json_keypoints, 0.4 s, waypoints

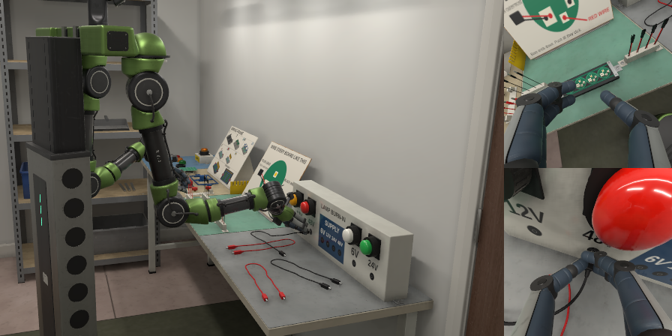R 633 -354 62, 75 -20 -62, -1 -95 30, 0, tips 0 -9 144, 12 -1 144, -12 13 146. L 460 179 130, 69 -32 -65, -63 -70 -32, 35, tips 0 27 146, 12 -26 146, -12 -26 146. Base. Camera -642 -1603 692, 62 75 -22, 78 -63 3
{"right": {"points": [542.8, -329.5, 136.7, 633.5, -344.6, 58.8, 633.2, -363.6, 64.8], "thumb": [0.0, -8.6, 143.5], "index": [11.5, -1.1, 144.1], "middle": [-11.5, 12.6, 146.1]}, "left": {"points": [376.9, 217.5, 207.4, 442.4, 159.2, 120.9, 477.4, 198.2, 138.9], "thumb": [0.0, 27.0, 145.5], "index": [11.5, -25.6, 146.0], "middle": [-11.5, -25.6, 146.0]}, "base": [0.0, 0.0, 0.000]}

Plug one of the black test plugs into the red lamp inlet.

{"right": {"points": [548.3, -330.7, 136.8, 639.0, -345.8, 59.2, 638.8, -364.9, 65.2], "thumb": [0.0, 4.2, 137.6], "index": [11.5, -8.2, 140.0], "middle": [-11.5, -1.8, 139.7]}, "left": {"points": [377.3, 217.6, 207.1, 442.8, 159.3, 120.6, 477.8, 198.3, 138.6], "thumb": [0.0, 26.6, 145.1], "index": [11.5, -26.0, 146.1], "middle": [-11.5, -26.0, 146.1]}, "base": [0.1, 0.0, 0.000]}
